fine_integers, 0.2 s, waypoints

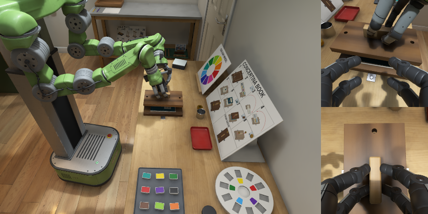R 598 -24 896, 37 6 -93, 15 -99 0, 11, tips 18 -12 145, 18 15 145, -18 15 146, -18 -12 145. L 573 80 897, 26 -77 -58, -95 -32 0, 42, tips 18 29 147, 18 -29 146, -18 -29 146, -18 29 147. Base. Camera 706 -813 1539, -11 73 -68, 98 17 3
59775,-2419,89640,-30448,-2363,-5946,1091,1847,-1189,14550,1842,1502,14531,-1842,1461,14553,-1842,-1233,14515,57266,8033,89712,19451,-14017,10061,4159,1840,2887,14653,1842,-2872,14650,-1842,-2874,14635,-1842,2897,14657,0,0,0

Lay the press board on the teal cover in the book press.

59736,-2362,89268,-30439,-2426,-5940,0,1843,1991,12552,1842,-2893,11529,-1842,-3008,11455,-1842,2972,11609,57255,8048,89723,19450,-14019,10066,4177,1840,2868,14634,1842,-2908,14657,-1842,-2910,14642,-1842,2933,14663,-4,-1,0
